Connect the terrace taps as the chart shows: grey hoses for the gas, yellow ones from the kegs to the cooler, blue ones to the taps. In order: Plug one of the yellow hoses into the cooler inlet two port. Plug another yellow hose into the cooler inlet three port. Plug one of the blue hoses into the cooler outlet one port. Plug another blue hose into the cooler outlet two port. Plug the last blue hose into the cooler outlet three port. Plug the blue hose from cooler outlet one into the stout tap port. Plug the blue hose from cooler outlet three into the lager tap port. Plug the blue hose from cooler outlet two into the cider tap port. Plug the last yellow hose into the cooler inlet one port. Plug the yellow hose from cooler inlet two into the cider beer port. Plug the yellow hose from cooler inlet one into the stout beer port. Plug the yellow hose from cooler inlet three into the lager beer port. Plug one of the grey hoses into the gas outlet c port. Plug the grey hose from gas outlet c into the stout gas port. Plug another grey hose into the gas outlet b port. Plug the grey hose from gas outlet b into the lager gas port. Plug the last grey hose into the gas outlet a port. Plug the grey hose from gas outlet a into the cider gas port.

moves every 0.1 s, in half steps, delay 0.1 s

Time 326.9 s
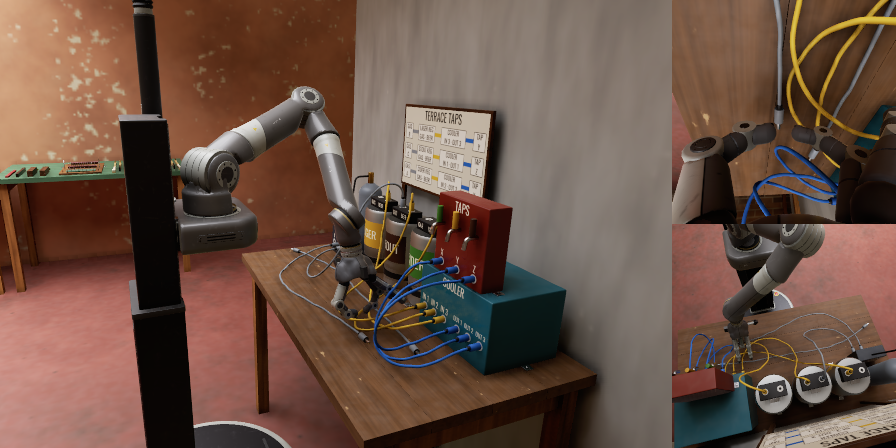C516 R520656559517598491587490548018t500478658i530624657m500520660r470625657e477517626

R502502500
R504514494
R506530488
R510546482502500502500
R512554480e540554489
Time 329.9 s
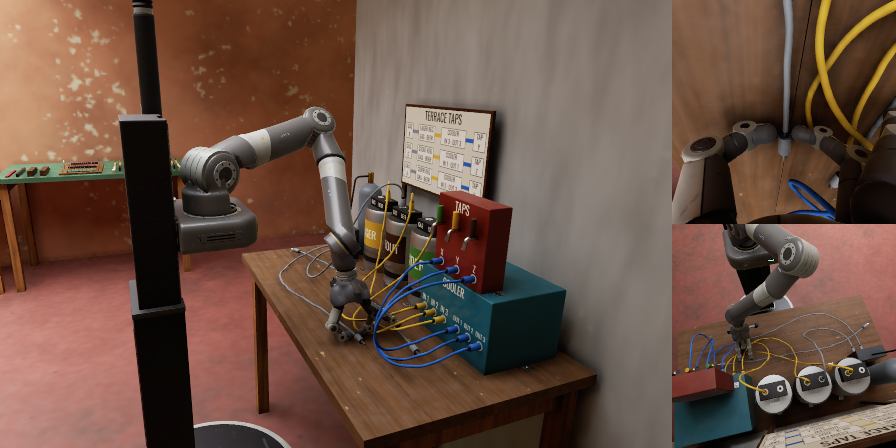C516 R517673557515599492590490543018t500479657i530624657m500520660r470625657e485532626

Rt500499501
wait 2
Rt500503501m500496500
Rt500504501m500495500
Rm500495500
Rt500504501m500495500
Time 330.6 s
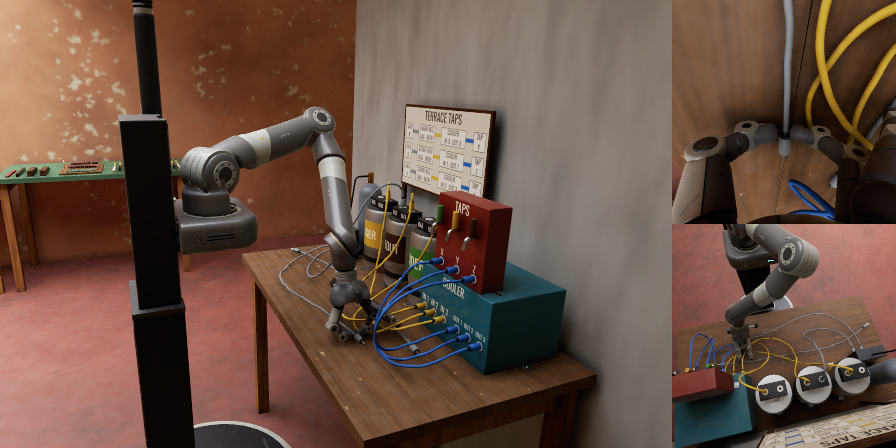C516 R517673557515599492590490543012t500481658i530624657m500517660r470625657e485532626

Rm500495500
Rt500503500m500495499
Rt500503500m500494499
Rt500504500
Rt500503498i500499501m500494496r500499501
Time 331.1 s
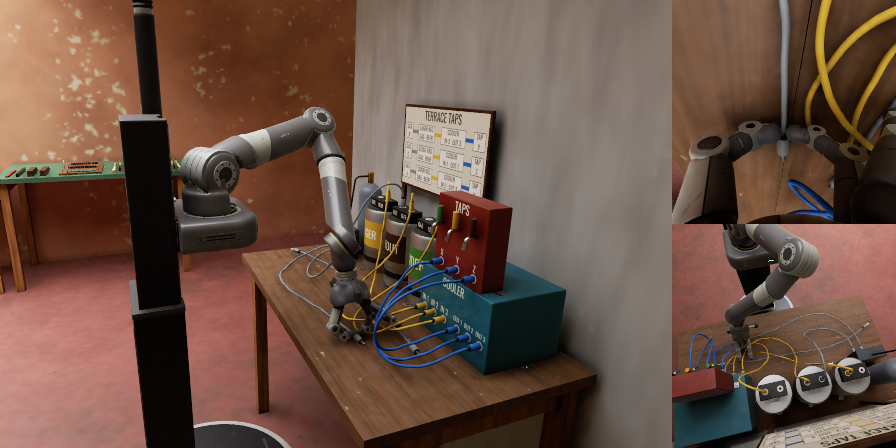C516 R517673557515599492590490543004t500485658i530624657m500512661r470625657e485532626

Rt500510494i500494505m500483489r500494505
Rt500515490i500493506m500474482r500493506
R500502500t500513493i500492506m500478486r500492506
Rt500508495i500492506m500484491r500492506
Rt500506497i500492506m500488494r500492506
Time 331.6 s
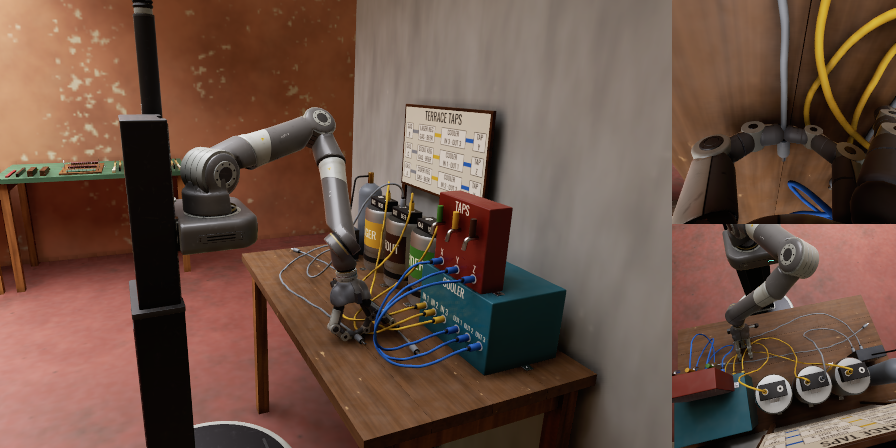C516 R517673557515599492590489543000t500488656i530615664m500509659r470616664e485532626

Ri500492505r500492505
Rt500508495i500492505m500485491r500492505
Rt500510494i500492505m500482489r500492505
Rt500512493i500492505m500479487r500492505
R498498500t500514492i500492505m500477485r500492505
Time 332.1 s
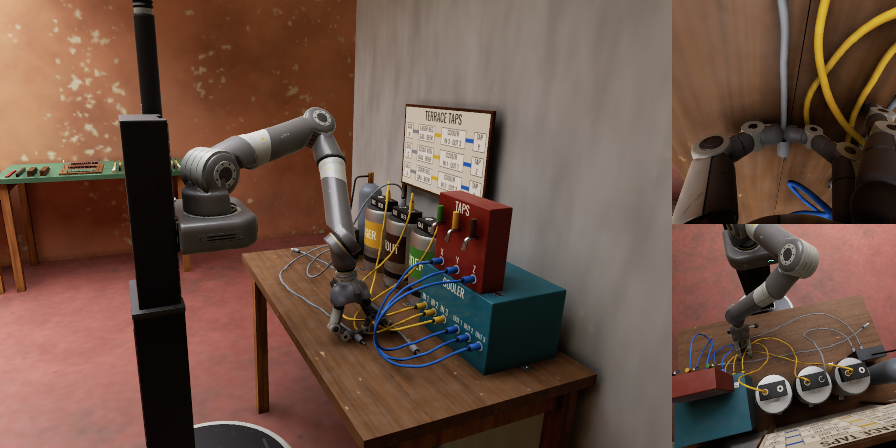C516 R517673557516598492590489543000t500488657i530607670m500508659r470605671e485532626

R498488500t500515490i500492504m500475482r500493503
R498474500t500516490m500474482
R500454498t500515491i500495502m500476483r500496502e486458496
R500440498t500512493i500493503m500481488r500494503e478446498
R500446500t500508496i500492504m500486492r500492503e478450496
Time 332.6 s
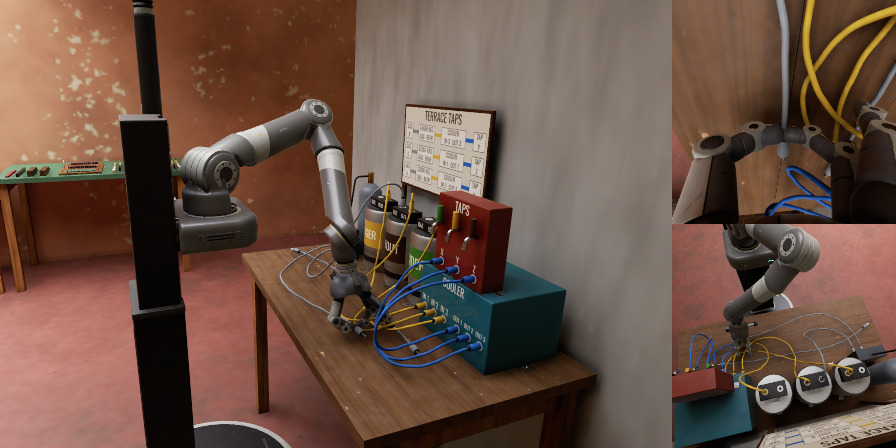C516 R517665557516598492589489543000t500489657i530598675m500507659r470597676e483526626

R500462500t500509495i500495502m500485491r500496502
R500480500t500511494i500499500m500482489r500500499
Rt500508496m500487492r500501500
Rr500501499
Ri500502500r500502499
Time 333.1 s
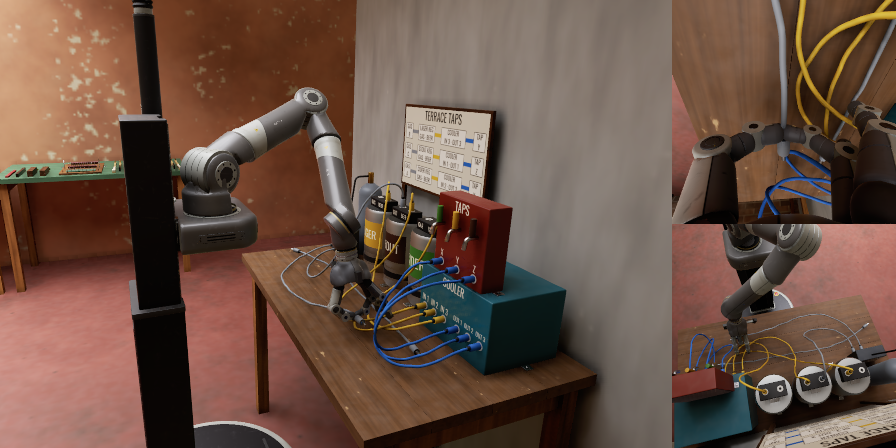C516 R517658557515599492590489543000t500488658i530592677m500507660r470592677e479518625

hold
R498498498i500501500
R488492494r500501500
R472480490
R450458487502500500500e478462498
R438438493506500502500e466440490
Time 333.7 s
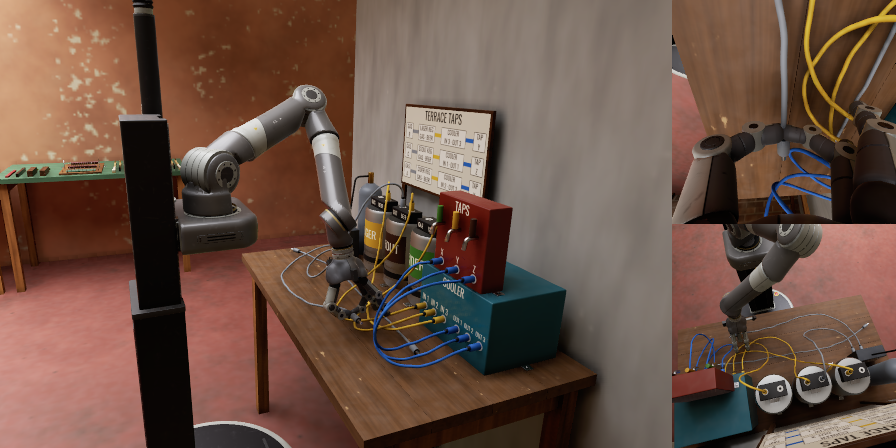C516 R512655556515599492590489543000t500488658i530594677m500507660r470594676e478516624

R452426525514500504500t500509495m500486491e452412473
R475418558522500508500t500511494i500501499m500483489e441392459
R497416580526500510500t500512492m500481487e435396453
R509420590528500512500t500514491m500478485e437414453
R513422592530500512500t500516490m500476483e443428453
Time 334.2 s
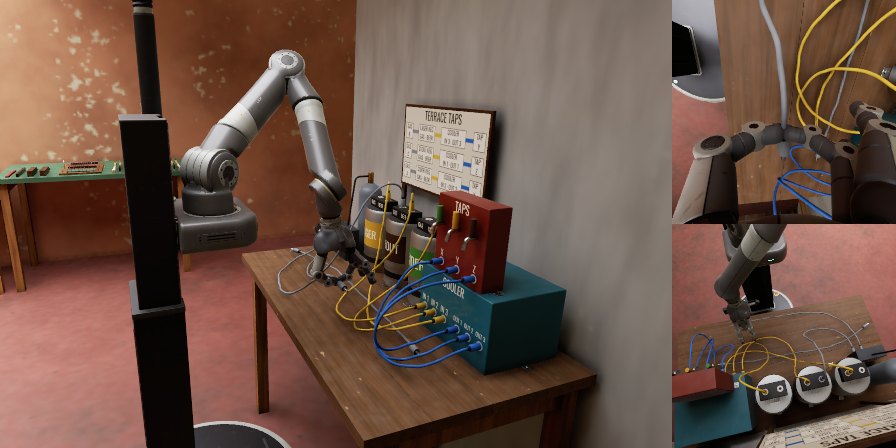C516 R504633569510599510590486541000t500489658i530595676m500507660r470594677e464492617

R513422592530500512500t500517488m500473480e449438453
R515422594530500510500e457446453
R515422594530500510500
R515422594530500510500
R515424594532502508500
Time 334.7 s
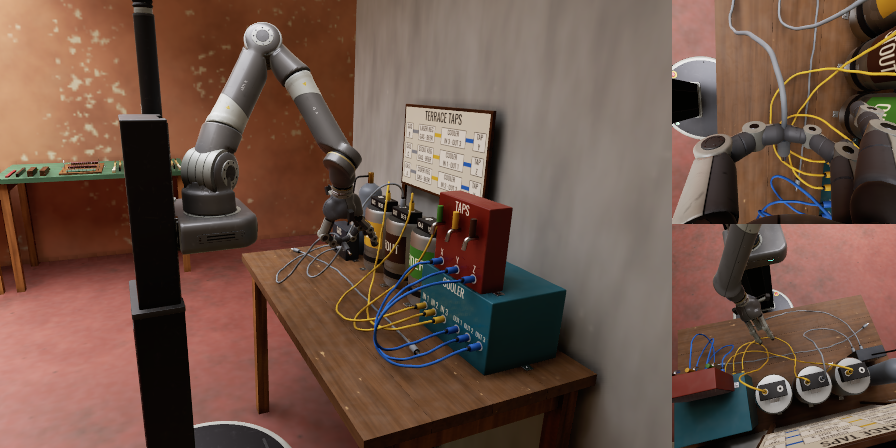C516 R507612595501593536592485537000t500489657i530595676m500507660r470594677e449475604

R515426596532504506500
R513426598534508506500
R513428600536510504500t500517489
R515432600536514500500e484484470
R515436600536516499500e482488476
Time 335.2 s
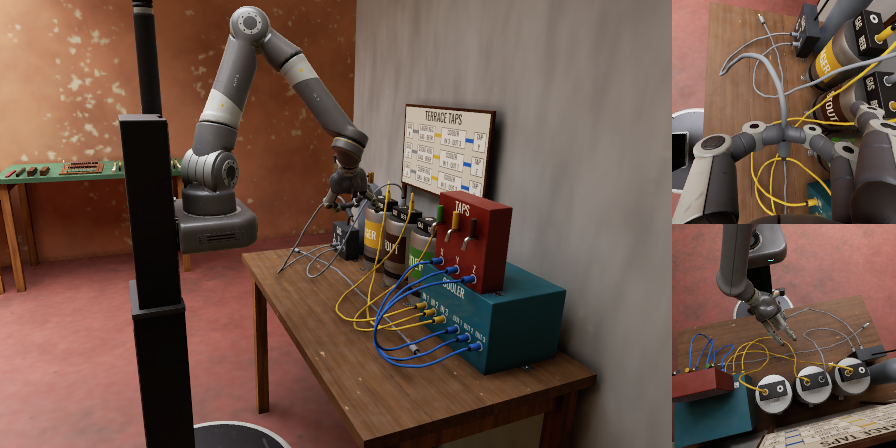C516 R510592622500579561594480526000t500489657i530595676m500507660r470594677e443467591

R515438602538520499500e486490478
R515440604540524497500e486492482
R515444606540528495500e486494492
R517450604540530495500e490498502
R519456600538532495500e500502504
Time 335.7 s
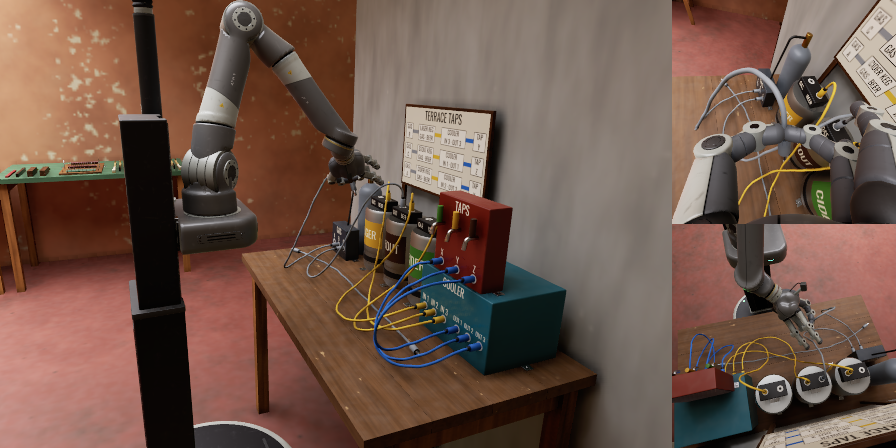C516 R515576651518554582596473497000t500490657i530595676m500507660r470594677e438464586

R521468582532530496500e504504512
R521480564524526498500
R521486556520524498500
R521488556518524498500
R529492564520528500500
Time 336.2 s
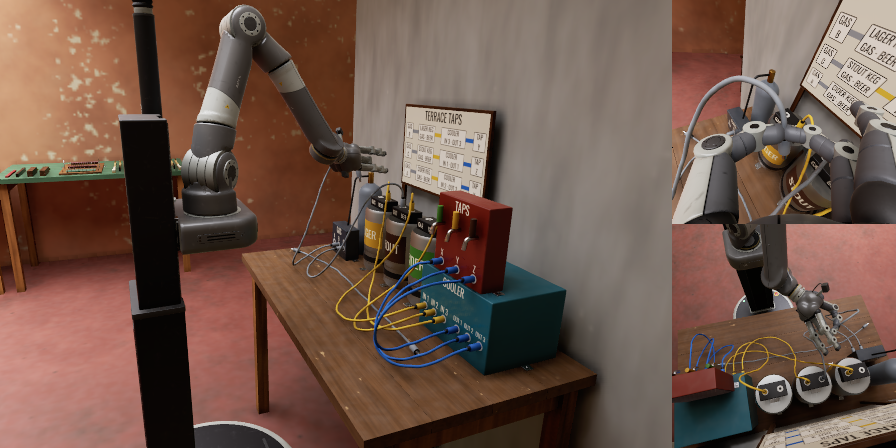C516 R521568671540533586591475467000t500490657i530595676m500507660r470594677e438466591

R541498575524536502500
R551506583524542504500e483546594
R559514587522546506500e473558606
R561516587522548508500e471568606
R563518581522550508500e469574600
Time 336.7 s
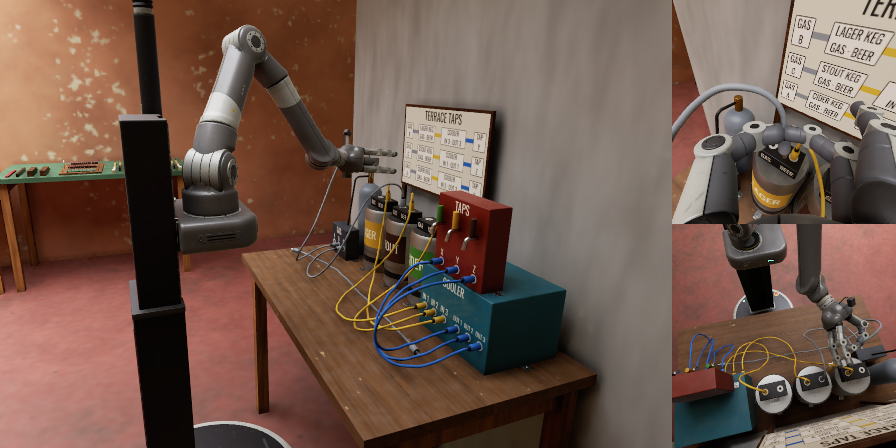C516 R535569692567520571574489433000t500490657i530595676m500507660r470594677e435476612

R553528571518544508500e473578592
R537544555514532506500e481578580
R524550534510520504500e489568562
R512544514
R502532504502504500500
